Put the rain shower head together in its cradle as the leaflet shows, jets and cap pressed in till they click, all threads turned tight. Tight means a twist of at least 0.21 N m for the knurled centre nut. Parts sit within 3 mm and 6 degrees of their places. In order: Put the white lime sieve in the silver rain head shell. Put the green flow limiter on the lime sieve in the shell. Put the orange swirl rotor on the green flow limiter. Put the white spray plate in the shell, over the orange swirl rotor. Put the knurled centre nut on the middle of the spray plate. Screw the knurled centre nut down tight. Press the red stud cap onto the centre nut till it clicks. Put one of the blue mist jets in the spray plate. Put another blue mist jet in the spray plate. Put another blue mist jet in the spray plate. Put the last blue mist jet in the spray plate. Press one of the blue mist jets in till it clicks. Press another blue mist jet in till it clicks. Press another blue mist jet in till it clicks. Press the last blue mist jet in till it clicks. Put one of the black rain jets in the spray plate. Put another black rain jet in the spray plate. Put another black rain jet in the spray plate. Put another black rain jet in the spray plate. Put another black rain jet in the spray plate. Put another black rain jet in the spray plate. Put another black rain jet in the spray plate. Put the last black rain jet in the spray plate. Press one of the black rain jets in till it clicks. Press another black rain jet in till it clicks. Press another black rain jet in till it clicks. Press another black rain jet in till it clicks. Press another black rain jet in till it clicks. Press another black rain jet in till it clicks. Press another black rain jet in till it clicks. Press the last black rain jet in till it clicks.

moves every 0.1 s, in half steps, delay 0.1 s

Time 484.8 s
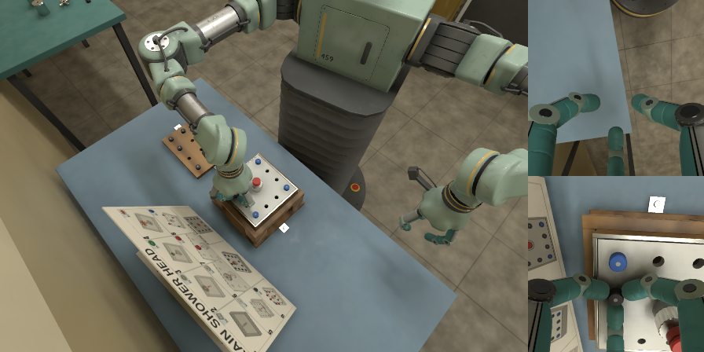C561 R477678336500600500595500530016t500484632i513508632m486507632e437613395 L586661312500600500544500590039t500527646i524486647m476486647e655592328

Rt500497500i503502500m496503500
Rm498502500
Ri501501500
R499494502
R499480504
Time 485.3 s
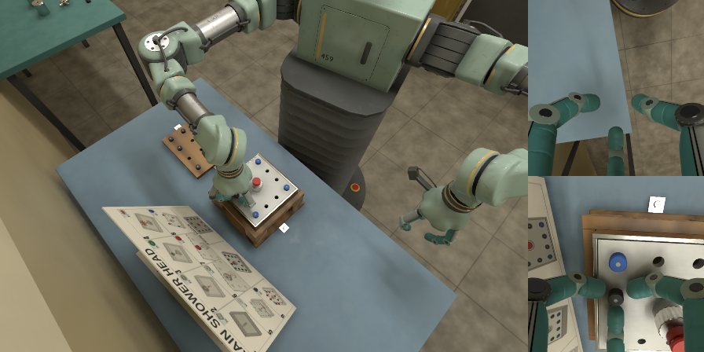C561 R477678336500600500595500530025t500479632i517510632m482510632e437613395 L586661312500600500544500590039t500527646i524486647m476486647e655592328

R493462514
R475454545500498500500
R451460581500496500500
R431484617500492500500
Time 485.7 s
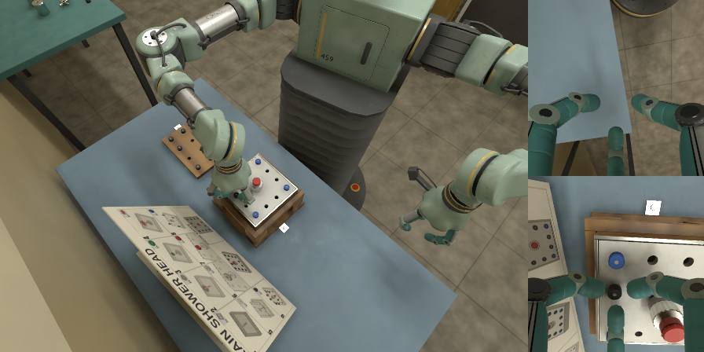C561 R477675337500600500595500531025t500479632i518510632m482510632e436610397 L586661312500600500544500590039t500527646i524486647m476486647e655592328

R419510636500492498500
R416538643500492500500
R419558638500492500500
R428580623502492500500
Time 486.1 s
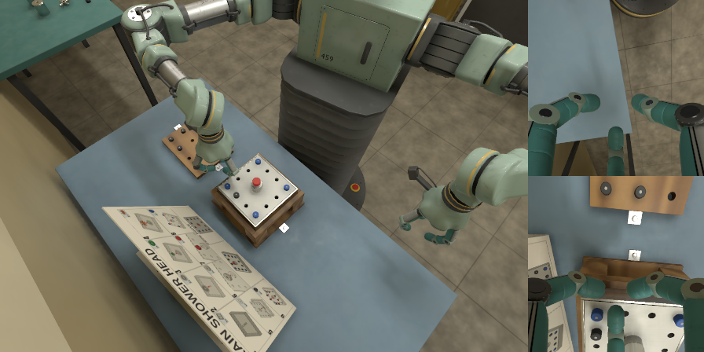C561 R463674359500600499594500535025t500479632i518511632m482510632e423610417 L586661312500600500544500590039t500527646i524486647m476486647e655592328

R440594604502494500500
R459598573502496500500
R475590545
R490572519
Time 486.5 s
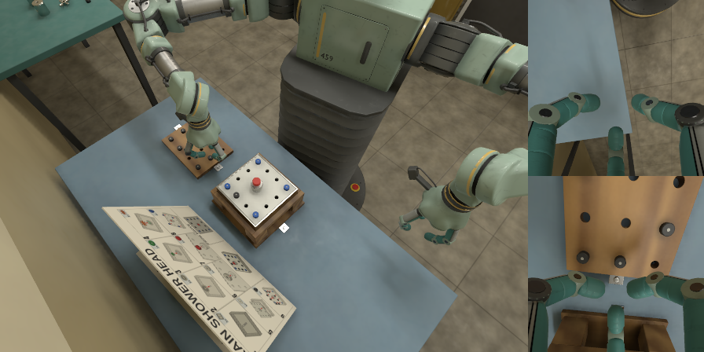C561 R453689377501600500592500538025t500479632i518511632m482510632e417618437 L586661312500600500544500590039t500527646i524486647m476486647e655592328

R496554507
R500530502
hold
hold
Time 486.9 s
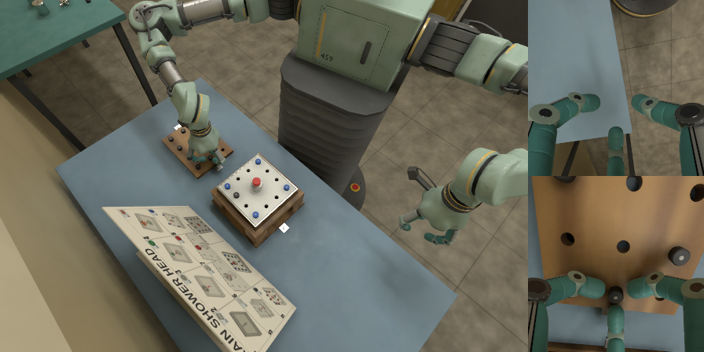C561 R451699379501600500592499539025t500479632i518511632m482510632e417623439 L586661312500600500544500590039t500527646i524486647m476486647e655592328

R500498502
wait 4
R500498500
hold
R502498500
hold
hold
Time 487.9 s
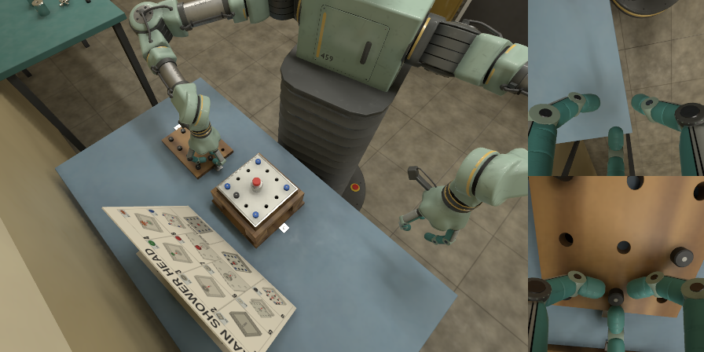C561 R451700379500600500592500539025t500479632i518511632m482510632e418624439 L586661312500600500544500590039t500527646i524486647m476486647e655592328

hold
Rt500504500i497498500m503498500
Rt500505500i496498500m504498500
Ri496498500m504498500
Rt500504500i496498500m504498500
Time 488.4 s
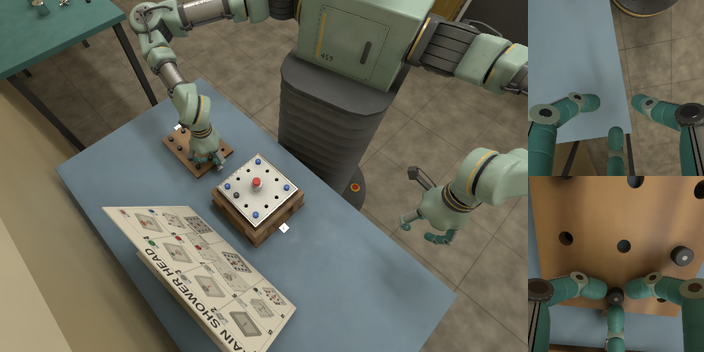C561 R451700379500600500592500539020t500482632i516509632m484509632e418624439 L586661312500600500544500590039t500527646i524486647m476486647e655592328

Rt500503500i496497500m504498500
Rt500503500i496497500m504498500
Rt500499500i500499500m501500500
Rt500502498i497498497m504498497
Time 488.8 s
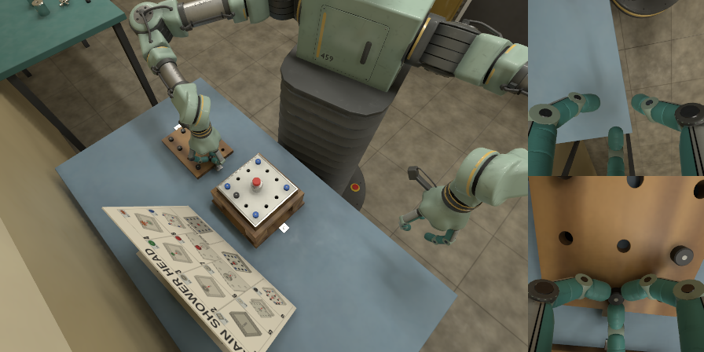C561 R451700379500600500592500539013t500485633i512507633m488507633e418624439 L586661312500600500544500590039t500527646i524486647m476486647e655592328

Rt500505496i493496494m507496494
Rt500506496i491495494m508495494
Ri492496495
hold
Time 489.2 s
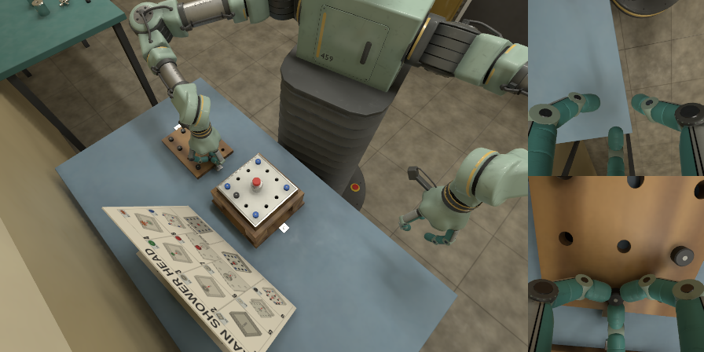C561 R451700379500600500592500539011t500486631i512507631m489507632e418624439 L586661312500600500544500590039t500527646i524486647m476486647e655592328

R500496502
R500490502
R500478502
R500464502
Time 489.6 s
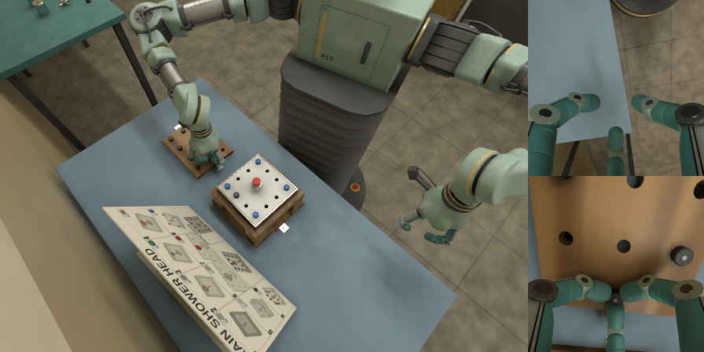C561 R451700379500600500592500539011t500486631i511507631m489506631e418624439 L586661312500600500544500590039t500527646i524486647m476486647e655592328

R502446500
R512424483500498500500
R528404461
R549396429500496500500e517442412
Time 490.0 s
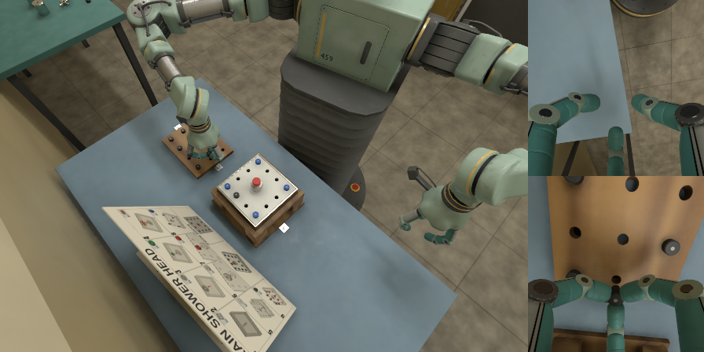C561 R452692378500600500592500539011t500486631i511507631m489506631e417620439 L586661312500600500544500590039t500527646i524486647m476486647e655592328

R566402403500496500500e530444382
R580416383500496500500
R586430373500496500500
R591446368500494500500
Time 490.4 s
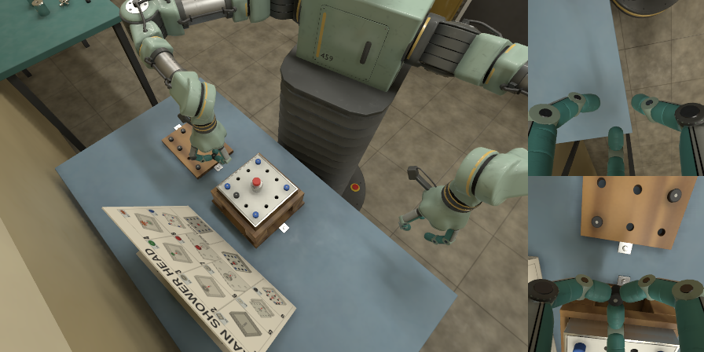C561 R461676364500600500591500541011t500486631i511507631m489506631e421611422 L586661312500600500544500590039t500527646i524486647m476486647e655592328

R591458368500494500500
R587476377500494500500
R575490390
R555506419498496499500
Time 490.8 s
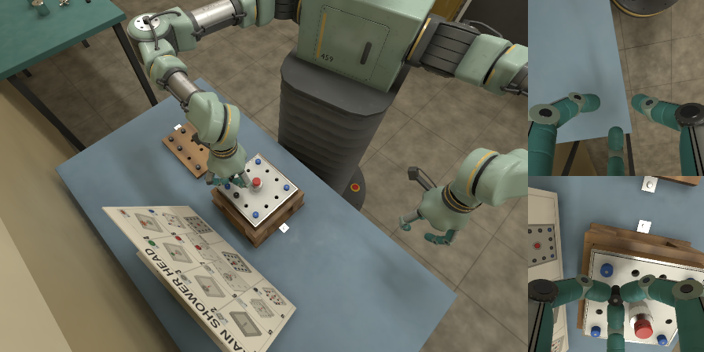C561 R476668341500600501590500544011t500486631i511507631m489506631e435606398 L586661312500600500544500590039t500527646i524486647m476486647e655592328

R533518449
R515516478
R504508493498500500500
hold
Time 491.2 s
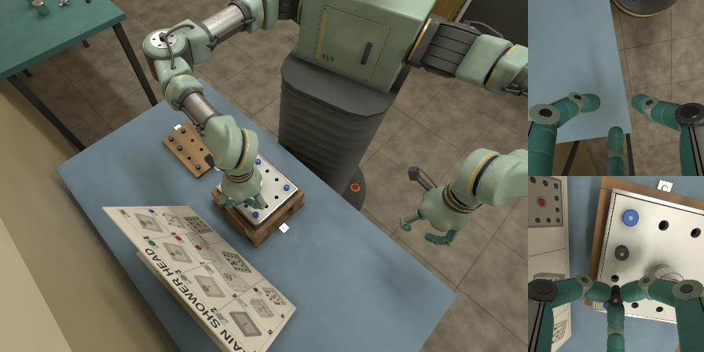C561 R484670330500600500589499545011t500486631i511507631m489506631e443608388 L587661312500600500544500590039t500527646i524486647m476486647e655592328

hold
hold
R501508504
R499516504
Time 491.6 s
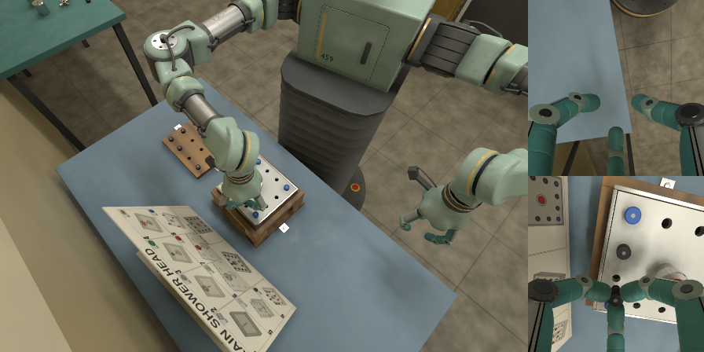C561 R484671329500600500589500545011t500486631i511507631m489506631e444608388 L586661312500600500544500590039t500527646i524486647m476486647e655592328

R499524504
R499522504500498500500
R499518502500486500500
R499514502500474500500
